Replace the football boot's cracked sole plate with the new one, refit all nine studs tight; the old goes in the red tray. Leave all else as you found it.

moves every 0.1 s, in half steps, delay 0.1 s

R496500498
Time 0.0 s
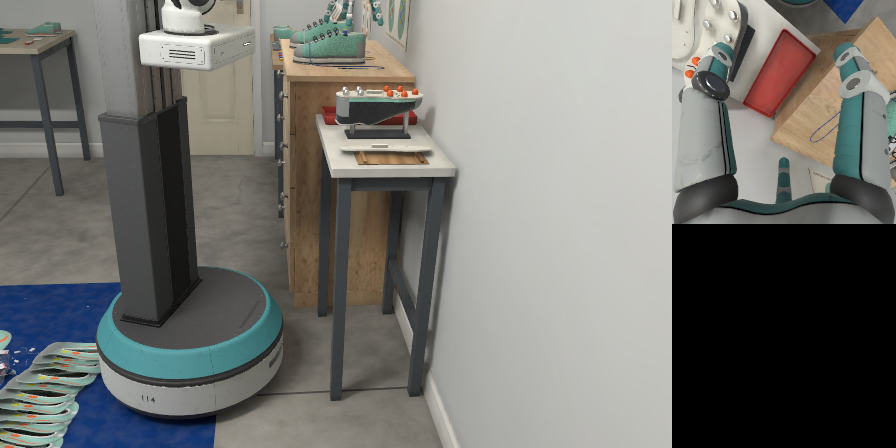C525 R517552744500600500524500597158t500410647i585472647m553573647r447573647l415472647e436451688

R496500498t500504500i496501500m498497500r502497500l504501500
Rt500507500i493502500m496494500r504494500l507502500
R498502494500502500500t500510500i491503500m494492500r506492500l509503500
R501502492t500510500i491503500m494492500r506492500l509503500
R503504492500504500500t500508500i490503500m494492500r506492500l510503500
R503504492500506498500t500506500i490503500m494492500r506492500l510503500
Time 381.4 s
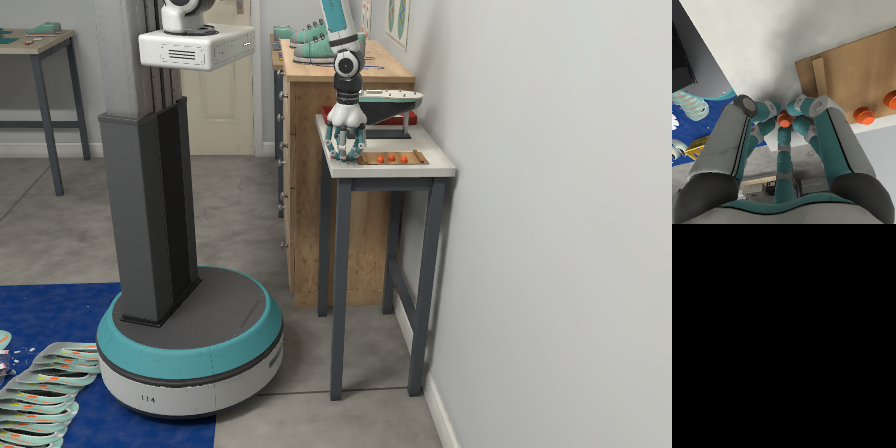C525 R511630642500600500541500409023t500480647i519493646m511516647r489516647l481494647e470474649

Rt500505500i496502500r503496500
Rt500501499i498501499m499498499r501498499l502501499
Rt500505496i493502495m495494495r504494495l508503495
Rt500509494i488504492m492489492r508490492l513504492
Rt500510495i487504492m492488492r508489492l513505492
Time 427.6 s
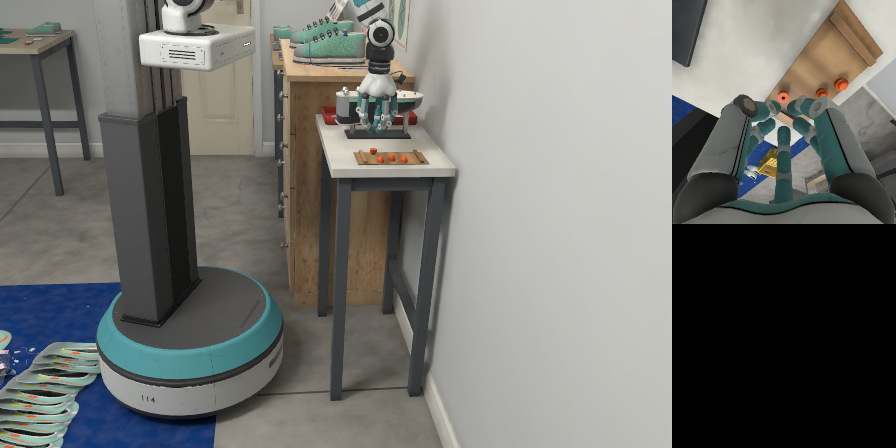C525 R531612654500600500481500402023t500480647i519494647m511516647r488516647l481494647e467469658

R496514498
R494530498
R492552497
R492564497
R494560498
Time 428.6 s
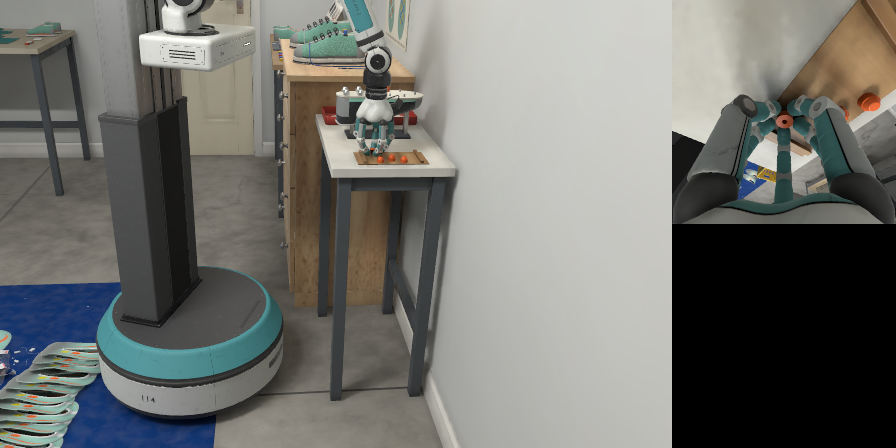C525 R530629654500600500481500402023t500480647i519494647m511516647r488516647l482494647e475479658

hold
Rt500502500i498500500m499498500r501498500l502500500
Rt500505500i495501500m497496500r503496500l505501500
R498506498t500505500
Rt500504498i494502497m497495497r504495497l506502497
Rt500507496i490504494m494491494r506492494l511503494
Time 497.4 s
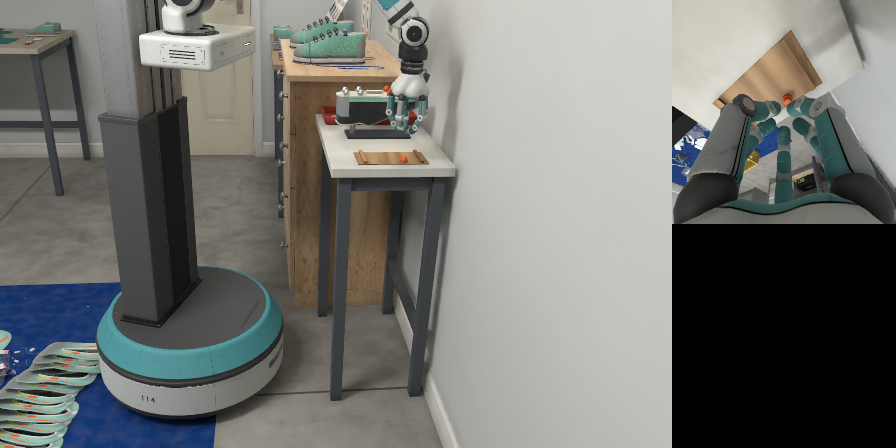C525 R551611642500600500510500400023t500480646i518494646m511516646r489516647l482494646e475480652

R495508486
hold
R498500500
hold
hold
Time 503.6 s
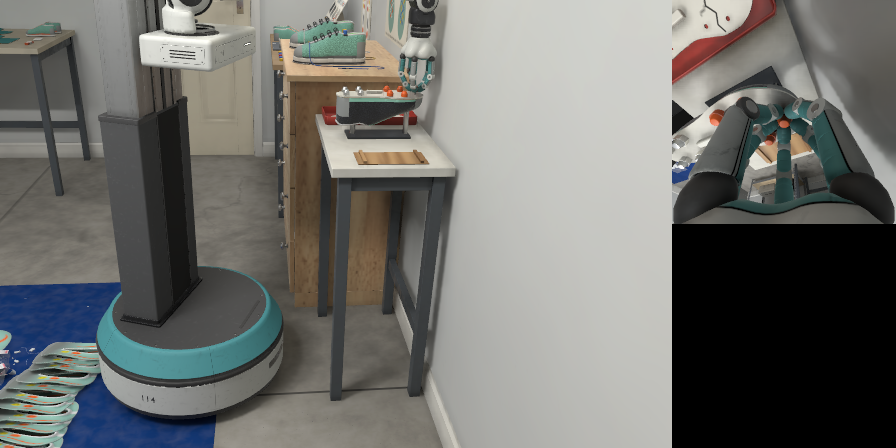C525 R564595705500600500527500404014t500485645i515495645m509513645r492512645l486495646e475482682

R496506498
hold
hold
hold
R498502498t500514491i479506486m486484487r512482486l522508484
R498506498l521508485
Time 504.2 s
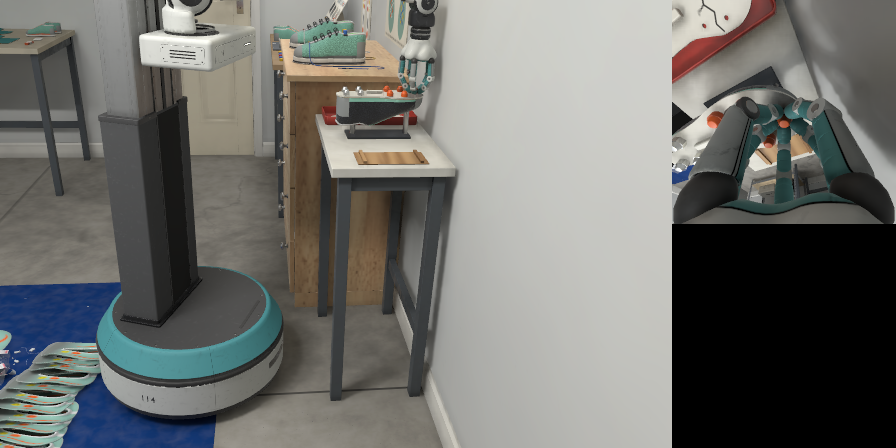C525 R564597705500600500527500404014t500485645i515495645m509513645r492512645l486495646e476482682

Rt500505497i493502496m495495496r505494496l508503496
R496500498t500499500i501499500m500501500r500501500l499500500
Rt500499500m501501500l499500500
Rt500499500i501499500m501501500r500501500l499500500
Rt500499500i501499500r500501500l499500500
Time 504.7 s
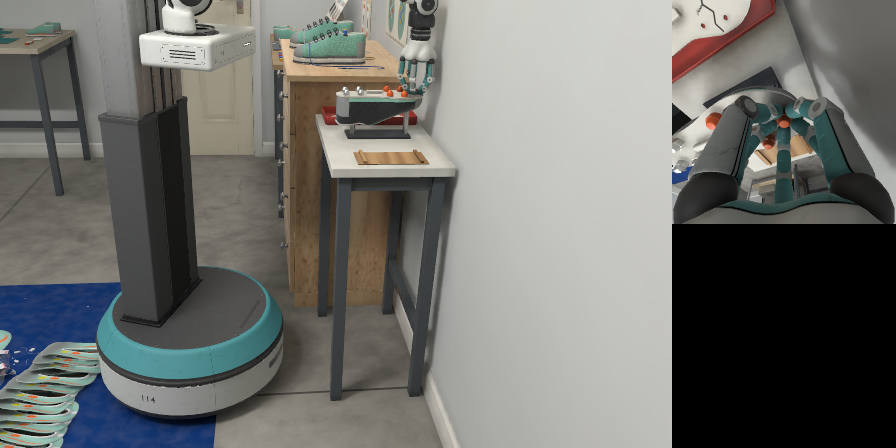C525 R564597705500600500527500404017t500484645i516495645m511514645r490513646l484495646e476483682

Rt500497500i503499500m501503500r498502500l497499500
Rt500496500r498503500l497499500
Rt500497500m501502500r498503500l497499500
Rt500498501i502499501m501501501l497499501
Rt500498501m501501501r498502501
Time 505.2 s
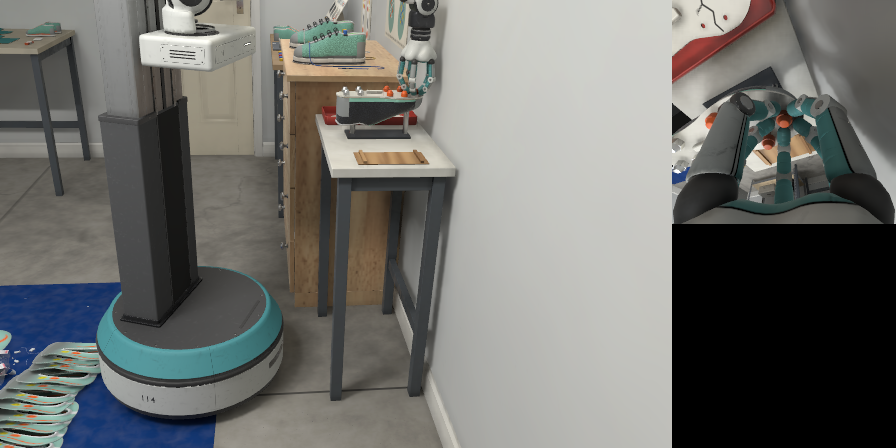C525 R564597705500600500527500404025t500479645i519493645m512517646r488516646l480493646e476483682

Ri502500501m501502501
R496498498l499500500
R496494498
R496492498t500501500i499500500m499499500r501499500l502501500
R496490498t500504500i496501500m497496500r503496500l504502500
R498492498t500508500l505502500
R498494498t500504500i496501500m497496500r503496500l505502500
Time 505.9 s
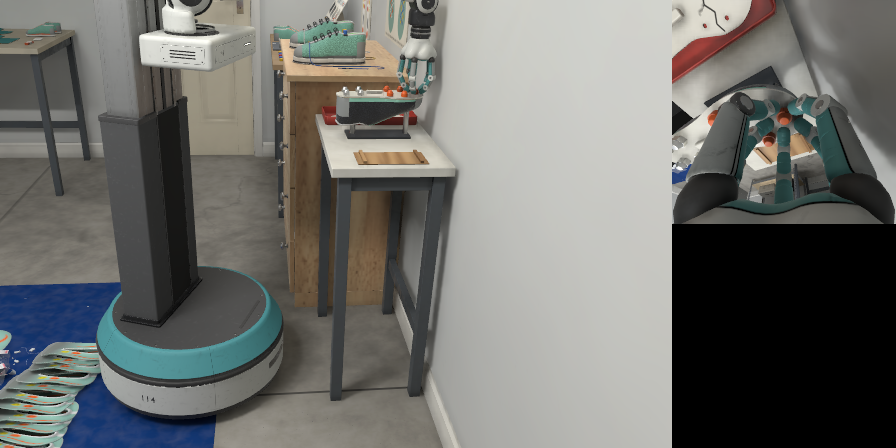C525 R564596705500600500527500404025t500479646i520494646m512517647r488516647l481494647e475482682

Rt500504500i496501500m497496500r503496500l505501500
R496498500t500504500i496501500m497496500r503496500l505501500
Rt500502501m499498500r501499500l502500500
R496502498t500506497i491503495m495492495r506492495l510503495
R496508498t500501500i499500500m499499500r501499500l501500500
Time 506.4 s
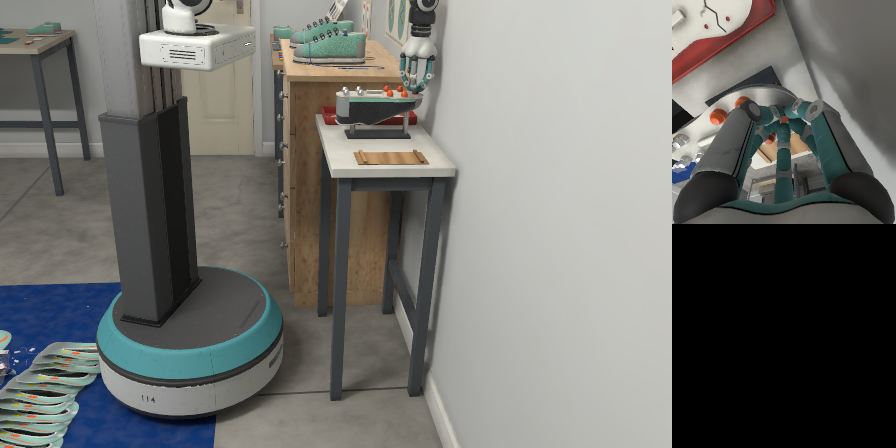C525 R564595705500600500527500404011t500487647i514495646m508511647r492511647l487496647e475482682

R496514498t500501499i499500500m499499499r501499499l502501499
R496518498t500504498i496502498m496496497r504495497l506502497
R496522498t500508496i490504494m493491494r507491493l511504493
R496524498t500509495i488504492m492489492r508489492l514505492
Rt500509495i488504493m492488492r508489492l514505492
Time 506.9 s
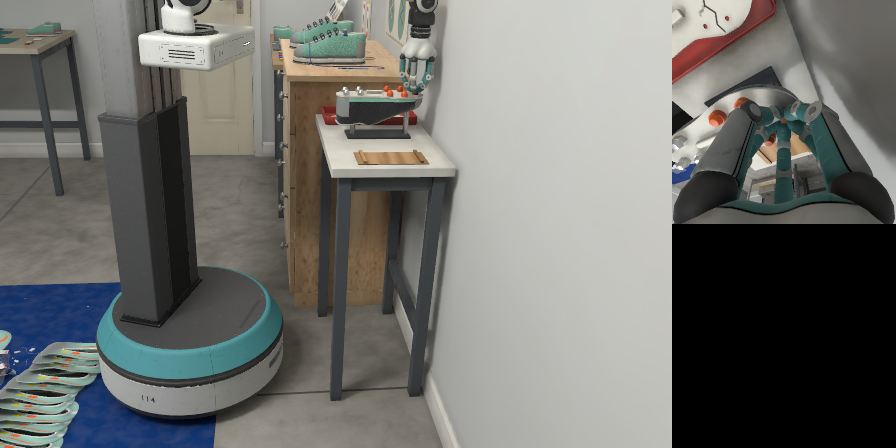C525 R564596705500600500527500404007t500488646i512496645m507510645r493509645l489496646e476483682

Rt500509495r508489492l514505492
Ri487504492m491488492r508488492l514505491
hold
Rt500507496i490503494m494491494r507491494l511504494
R496518498t500503499i497501498m498497498r502497498l504502498
R496512498t500499500i501500500m500501500r500501500l500500501
R496500498m501501500l499500500
R494486496t500499500i501500500m501501500r500501500
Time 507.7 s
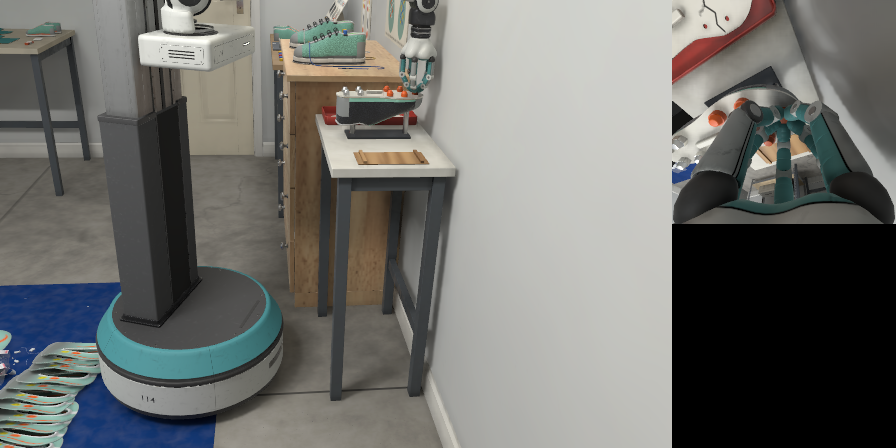C525 R564596705500600500527500404008t500488646i512496645m507510645r493510646l488496646e476483682

R490456493t500499500i501500500m501501500l499500500
R481428491t500497500i503499500m502503500r498503500l497499500
R459418479t500493500i507498500m505506500r495506500l493498500
R440422466t500489501i511496501m506509501r493509501l490497501
R425432457t500488501i513496501m508510501r492510501l488496501
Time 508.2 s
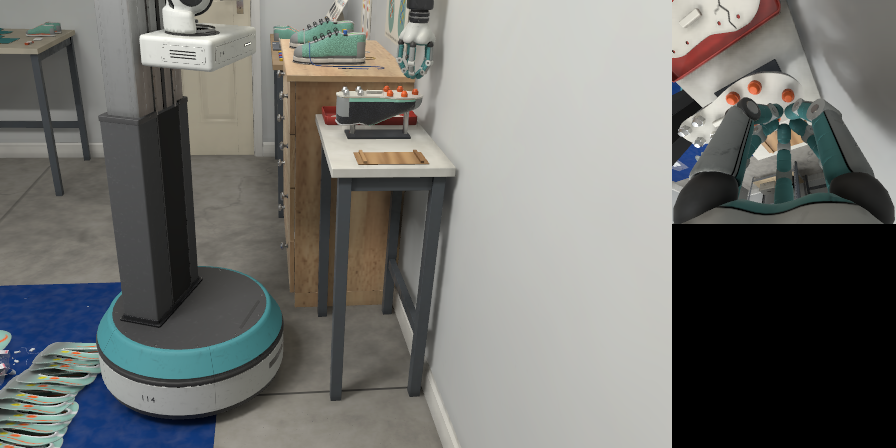C525 R560583703500600500527500404016t500483646i515495645m509513645r491513646l485495646e469473680

R417442452t500488500i513496501m508510501r493511501l488496501
R415446450t500489500i512496501m507510501r493510500l488496500
R417446452t500489500i512496500m507510500r493510500l488496500
R425452457t500489500i511496500m507510500r493510500l488496500
R435460461
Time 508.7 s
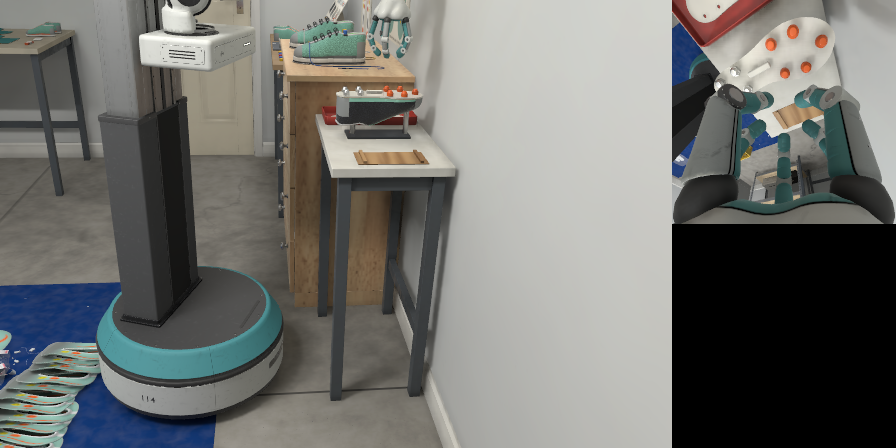C525 R539566690501600500527500404053t500465647i534489646m520528647r480528646l468489647e448454673

R452472473
R471484482
R487494491
hold
hold
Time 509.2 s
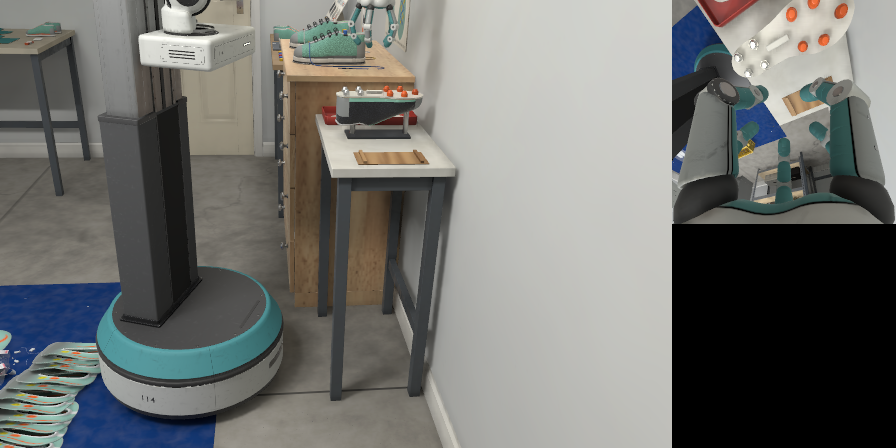C525 R529559684500600500527500404069t500457646i541487646m525535647r475535647l459487647e437448670

hold
hold
R496500498
hold
hold
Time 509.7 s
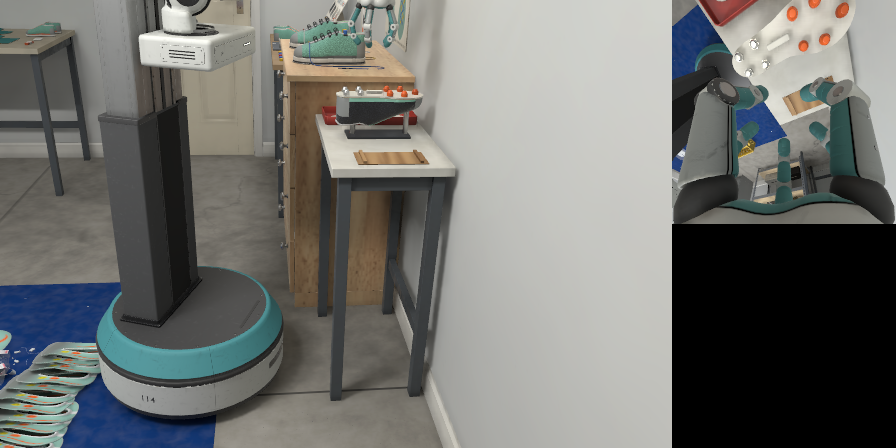C525 R529559684500600500527500404070t500457646i541487646m525535647r475535647l459487647e437448670

hold
hold
hold
hold
hold
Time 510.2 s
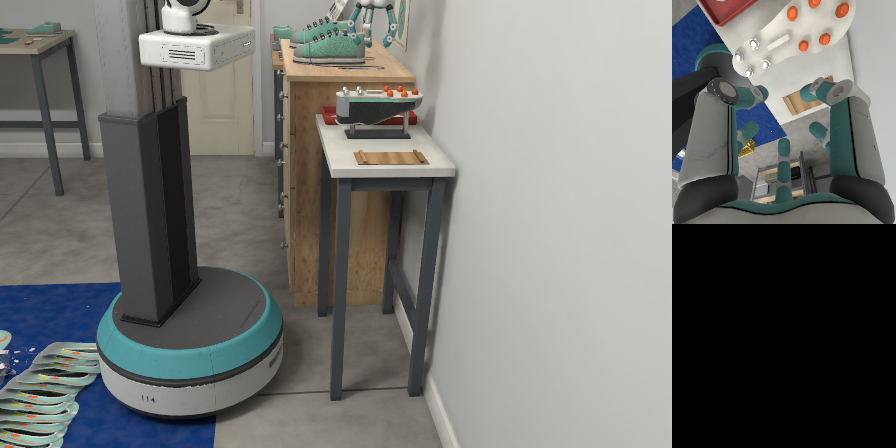C525 R529559684500600500527500404070t500457646i541487646m525535647r475535647l459487647e437448670

done
